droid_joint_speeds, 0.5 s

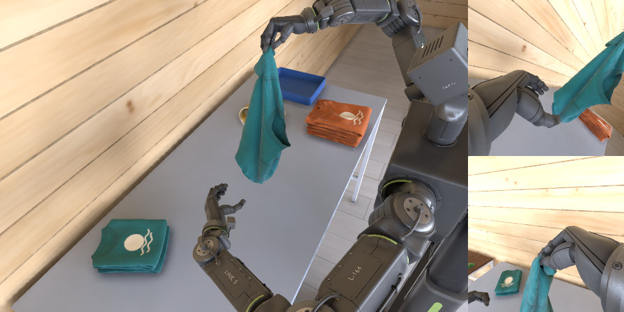R joints 135 46 -95 110 87 -45 89, 496 -28 582, 23 71 -67, 94 1 34, 0, tips 11 34 105, 18 41 105, 4 43 106, -10 38 102, -24 39 92. L joints 109 81 -129 107 11 39 141, 464 230 287, -17 -95 -26, -97 22 -14, 53, tips 12 -7 104, 17 -72 106, 3 -72 105, -11 -72 102, -24 -74 92. Torso joints 743. Base. Camera 131 719 981, 40 -61 -68, -86 -51 -5

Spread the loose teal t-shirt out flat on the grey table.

[-0.01, 0.00, 0.02, 0.00, 0.00, -0.02, -0.01, 1.00, 0.000, 0.000, 0.000, 0.000, 0.000, 0.000, 0.000, 0.000, 0.000, 0.000, 0.000, 0.000, 0.000, 0.000, 0.000, -0.28, 0.01, 0.18, -0.02, 0.02, -0.01, 0.12, 0.34, 0.000, 0.000, 0.000, 0.000, 0.000, 0.000, 0.000, 0.000, 0.000, 0.000, 0.000, 0.000, 0.000, 0.000, 0.000, -0.002, 0.000, 0.000, 0.000]
